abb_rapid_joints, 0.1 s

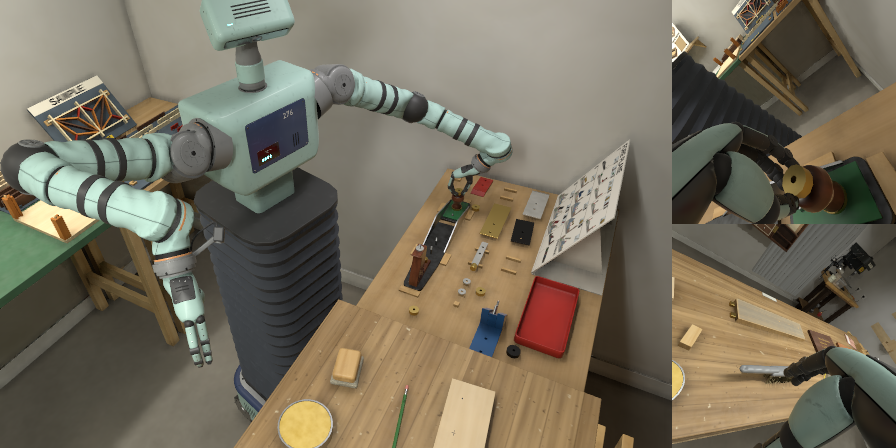R joints 30 114 -28 118 -121 73 -136, 398 -466 420, 0 0 -100, 87 -50 0, 81, tips 13 -10 103, 18 89 104, 3 90 105. L joints 17 61 -23 52 131 -134 -114, 267 561 85, 1 0 -100, 80 59 0, 11, tips 5 -29 102, 22 -56 106, 4 -49 104. Torso joints 432. Base. Camera 946 -677 1081, -55 54 -63, 72 69 -5
T_ROB_R: MoveAbsJ [29.9,113.9,-27.8,117.8,-121.4,73.0,-136.4], vmax, fine, tool0;
T_ROB_R: g_MoveTo 80.6;
T_ROB_R: Set_thumb [12.6,-10.3,103.3];
T_ROB_R: Set_index [17.8,89.0,104.3];
T_ROB_R: Set_middle [3.4,89.6,105.3];
T_ROB_L: MoveAbsJ [17.3,61.2,-22.9,51.8,130.9,-134.0,-114.5], vmax, fine, tool0;
T_ROB_L: g_MoveTo 10.6;
T_ROB_L: Set_thumb [5.5,-29.2,102.4];
T_ROB_L: Set_index [22.1,-56.0,105.6];
T_ROB_L: Set_middle [4.4,-48.8,104.3];
Set_torso [432.0];
Set_base [0.0,0.0,0.0];

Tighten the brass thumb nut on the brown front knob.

T_ROB_R: MoveAbsJ [30.0,113.8,-27.6,118.0,-121.6,73.3,-136.3], vmax, fine, tool0;
T_ROB_L: MoveAbsJ [17.6,61.1,-23.1,51.3,130.1,-135.0,-116.1], vmax, fine, tool0;
T_ROB_L: g_MoveTo 0.0;
T_ROB_L: Set_thumb [12.5,-52.1,93.7];
T_ROB_L: Set_index [17.7,-37.7,99.2];
T_ROB_L: Set_middle [4.5,-38.9,99.6];
